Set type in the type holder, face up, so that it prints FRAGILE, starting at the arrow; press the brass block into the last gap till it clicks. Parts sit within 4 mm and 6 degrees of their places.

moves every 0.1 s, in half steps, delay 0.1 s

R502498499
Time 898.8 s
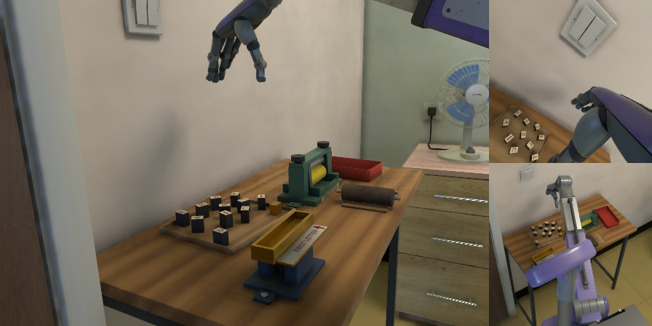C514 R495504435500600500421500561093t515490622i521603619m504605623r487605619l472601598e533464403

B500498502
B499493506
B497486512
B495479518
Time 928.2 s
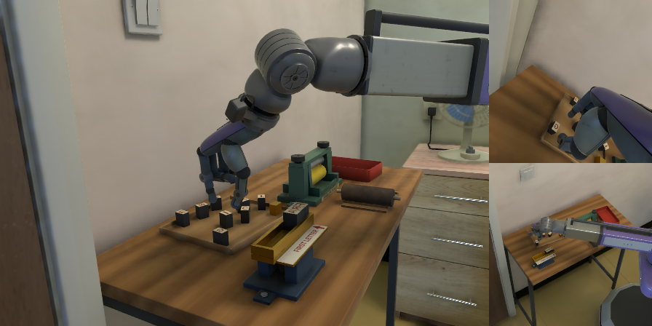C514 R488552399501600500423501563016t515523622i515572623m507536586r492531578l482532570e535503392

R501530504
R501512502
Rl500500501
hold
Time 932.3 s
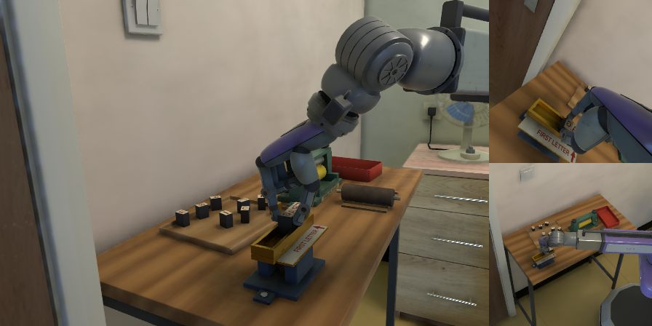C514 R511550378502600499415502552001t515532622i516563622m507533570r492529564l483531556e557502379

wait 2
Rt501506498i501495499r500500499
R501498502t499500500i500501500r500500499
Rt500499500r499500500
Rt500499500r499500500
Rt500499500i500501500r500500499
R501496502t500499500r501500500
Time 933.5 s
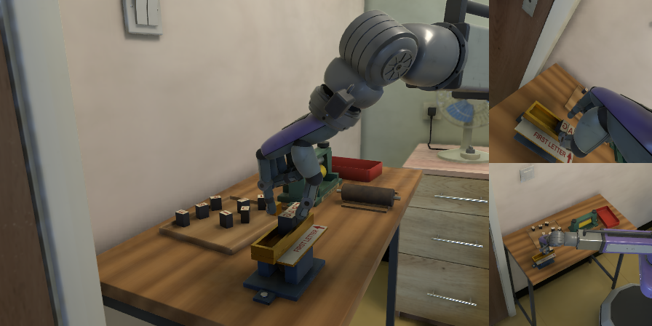C514 R511547379500600500415500553013t515525622i515571623m507534574r492529567l483531558e558500379

R447470596500522500500i500499500m499502509r500501506l500501507
R442484610500526500500m499502507r500501503l500500502
R440502616500528500500i500499500m500501503r500501503l500501502
R439518614500528500500m500501503r500501503l500501505
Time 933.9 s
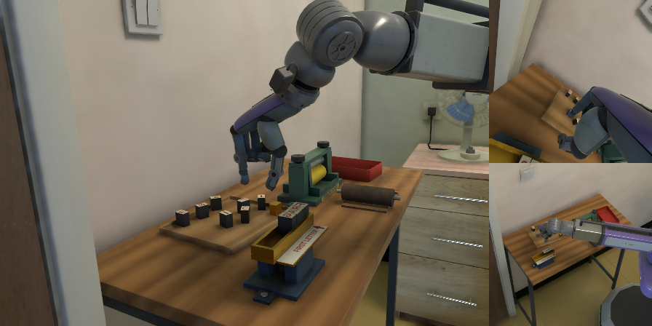C514 R500542397500600500424500565015t515523622i515572623m506535585r492530575l482531565e549495389

R444536603501526502500
R451550590501522502500l500501502
R468562562501516502500l500500502
R483564534l500500501
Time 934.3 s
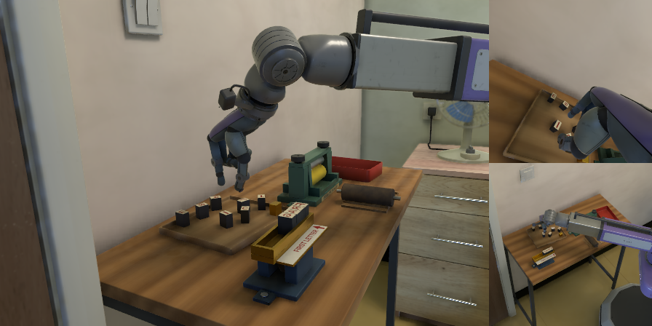C514 R489550416500600499436501577016t515523622i515572623m506536587r492531578l482532569e535500403

R494552513503504501500
R500532504
hold
R503504501
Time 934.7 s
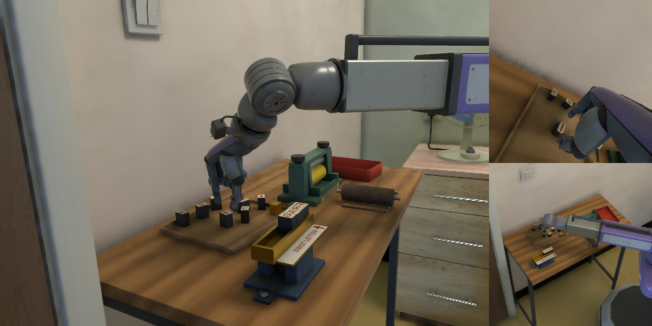C514 R488559419500600500438500579016t515523622i515572623m506536587r492531578l482532570e532509405

hold
hold
hold
R500516500t500504500i500492499
R499530498t500508500i501491499
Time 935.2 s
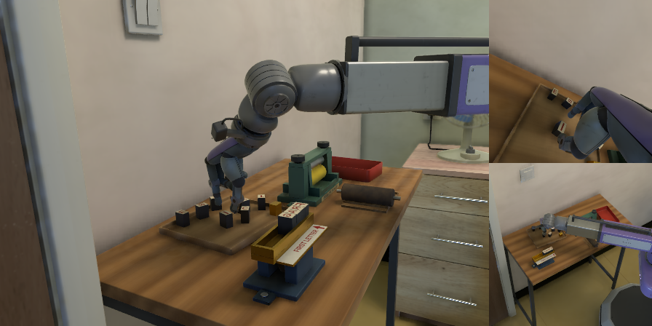C514 R488559419500600500438500579016t515523622i515571623m506536587r492531578l482532570e533510405

R499528498t500510500
R502512499498500501500t500505500i500498500
Rt500500499i499503500
Rt501503498i501497499m500500499r500500498l500500499
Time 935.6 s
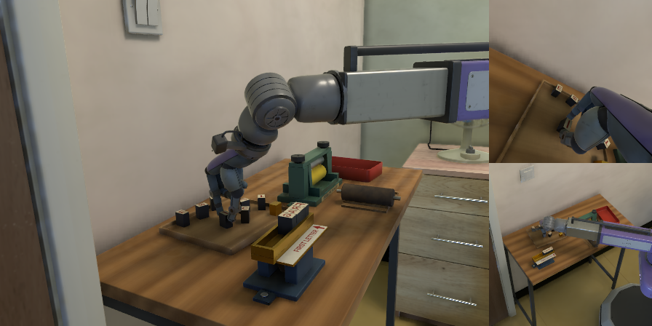C514 R488564419500600500438500579005t515531622i515565623m506536587r492531578l482532570e532514405

Rt501508497i501491498m500498496r500499496l501499497
R501496502t501511496i501490498l501499496
R501484502t501510497m500498496r500499496l502499496
R502466499m500498496r500499496l502500496
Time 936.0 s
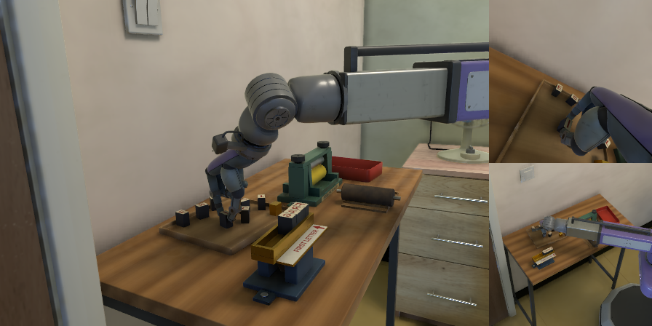C514 R488564419500600500438500579002t515532621i516564622m506534583r492531575l483531567e533514405

R504434494499498498500m500498496r500499496l501500496
R509408484499494498500m500499496r500499496l501499496
R519398460497490497500m501499496r500499496l500499496
R531406436494484496500m501499496r500499496l500500497
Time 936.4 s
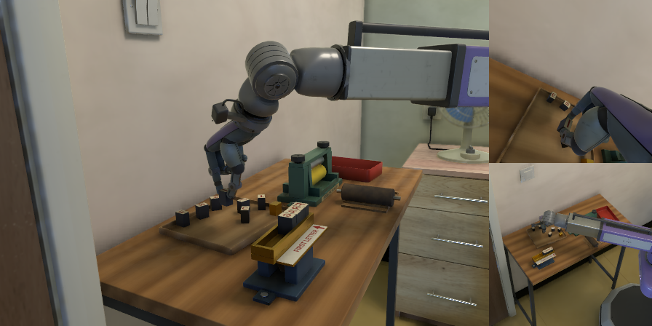C514 R489550416501600499436501577001t515532621i515564622m506533579r492529571l484530561e533504405

R539428414493480494500m500499496r500499496l500500498
R545448401493476492500m500499496r500499496l500501498
R549470393492474490500
R550484392492474490500m500500497r500500497
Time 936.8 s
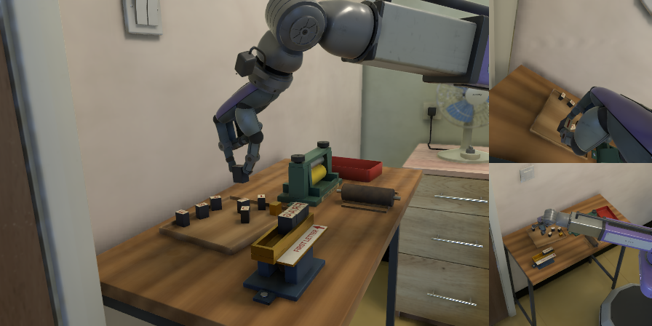C514 R497537399505600496426507567001t515532621i515564622m507532574r492528567l483531558e540491395

R549504393492474490500
R544518403492476490500
R534534427493482492500m500501498r500501498
R522542453493488494500
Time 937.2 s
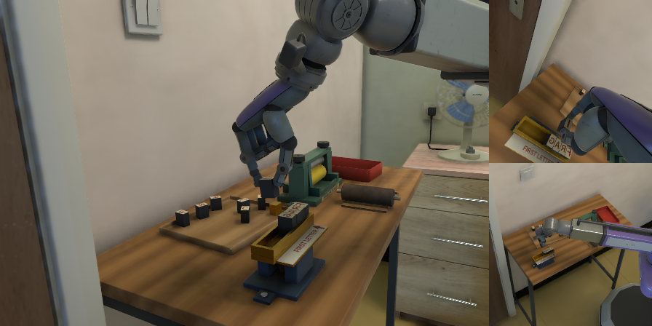C514 R506539379512599493417514554001t515532621i515564622m507532572r492528565l483531557e547489383

R511540479
R503528492
R501514502500500500500
R501504502
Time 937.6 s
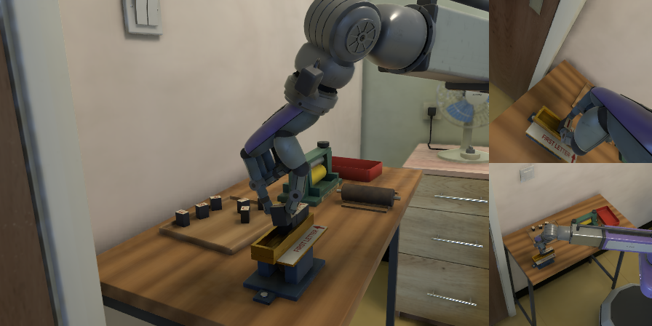C514 R508546374515599491415517550001t515532621i515564622m507533570r492529564l483531557e549495379

hold
hold
R503500503501500504500
R503502503502500506500
R503506501
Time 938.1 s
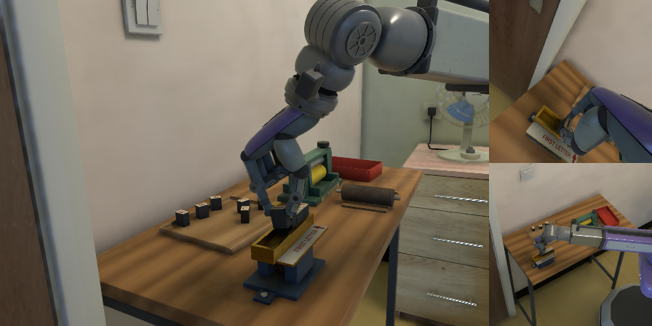C514 R508546374514599492415516550001t515532621i515564622m507533570r492529564l483531557e549496379

R501506502
R500504504501500502500
R500502504501500504500
R503504503504502509500
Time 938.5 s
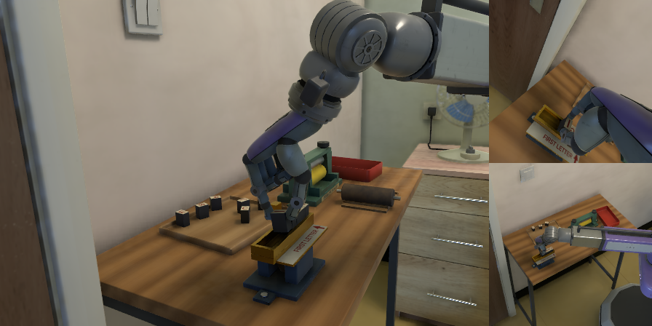C514 R509547374512599493415514550001t515532621i515564622m507533570r492529564l483531557e550497379

R506506500507500512500
R508508499508500516500
R508510499510500515500
R507508502508500514500
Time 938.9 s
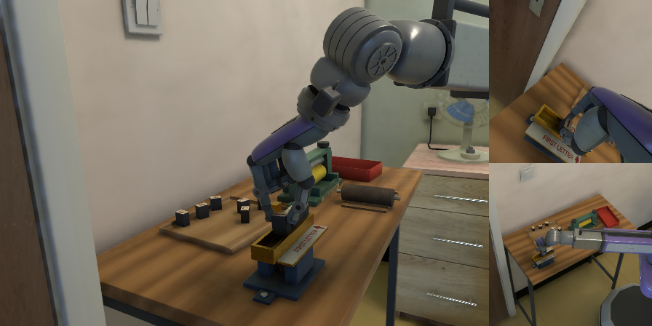C514 R509549374505600497414506551001t515532621i515564622m507533570r492529564l483531557e554500377

R505506502506500510500
hold
R503500501
hold
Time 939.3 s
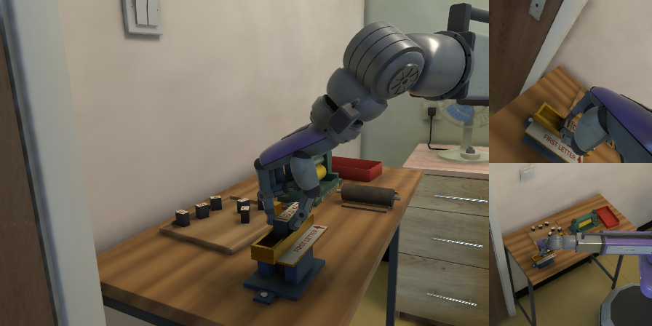C514 R510550374497600501414497551001t515532621i515564622m507533570r492529564l483531557e558503376

hold
R501498502t501504499i501495499
Rt501500500i500501500r500500501
Rt500499500r500500501
Rr500500499
Rt500499500i500501500r500500499
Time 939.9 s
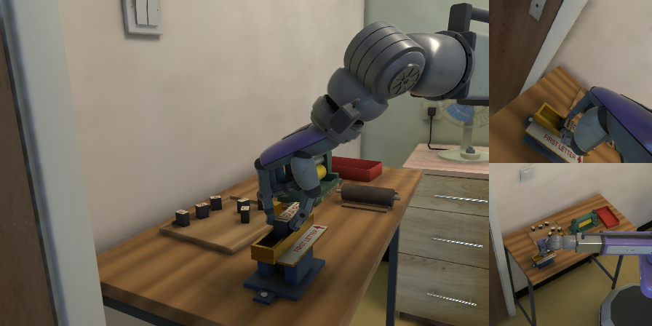C514 R510550374497600501414497551003t515531621i515566622m507533570r492529565l483531557e558503376

R501496502t500499500
R501484504t500497500i500503500
R499470509500496500500
R495458530500484500500t500495500i500503500m500500506r499501506l500499504
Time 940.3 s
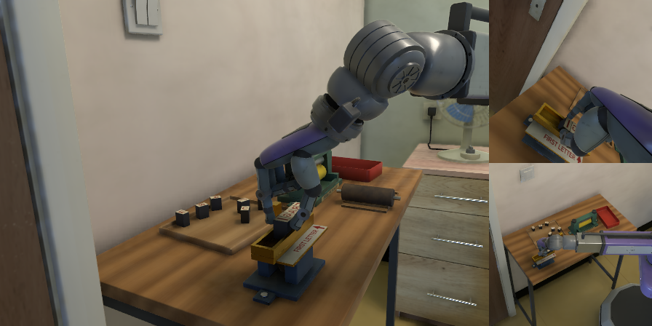C514 R510549374497600501414497551005t515530621i516567622m507533570r493529565l483531557e558502376

R489454556500468500500t500496500i500503500m500501506r499501507l499500504
R484462579499456498500t500496501m499502508r499501505l499501509
R482474591499448498500m499501505r499502507
R479486596500446500500m500500507r500501506
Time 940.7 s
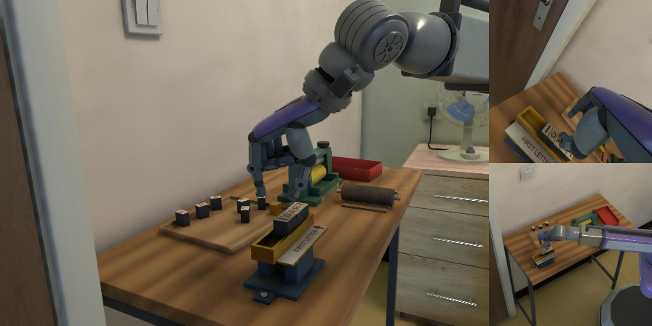C514 R508542383498600501406498535013t515525621i516571622m507534576r492530571l482531562e558496388

R480492598500446500500i499501501m500501506
R480496598500446500500m500501505l500501504
R480502598500444500500
R480508598500444500500m500501502r500501501
